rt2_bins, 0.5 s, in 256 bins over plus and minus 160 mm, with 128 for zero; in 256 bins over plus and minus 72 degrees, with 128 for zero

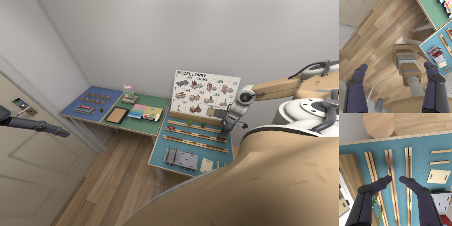R 186 -531 955, -1 1 -100, -53 85 1, 16, tips 0 -16 146, 0 16 146. L 376 161 1306, 0 0 -100, 0 -100 0, 126, tips 0 75 146, 0 -74 147. Base. Head -36 48. Camera 78 -49 1568, 54 -39 -75, -59 -81 0

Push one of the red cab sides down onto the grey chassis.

0 123 111 111 128 128 138 224 128 128 128 128 128 128 128 128 128 128 128 128 0 128 128 128 128 128 128 128 128 128 128 128
